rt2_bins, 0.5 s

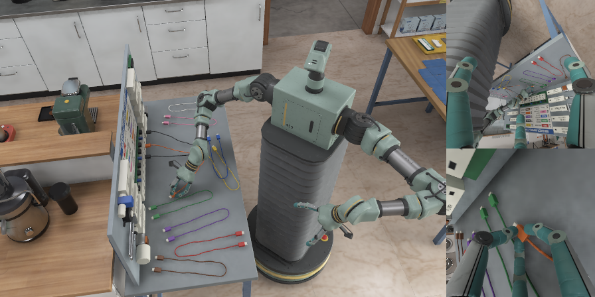R 469 -429 18, 69 -17 -71, -69 16 -71, 15, tips 0 -13 147, 15 6 147, -15 6 148. L 383 231 285, -2 -53 -85, 88 39 -27, 142, tips 0 82 147, 71 -41 147, -71 -41 147. Base. Camera 1120 437 1491, -51 -43 -74, -61 79 -4

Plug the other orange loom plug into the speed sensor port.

0 128 128 127 128 128 128 228 128 146 116 105 115 108 151 115 108 128 128 128 128 128 128 0 128 128 128 128 128 128 128 128 128 128 128 128
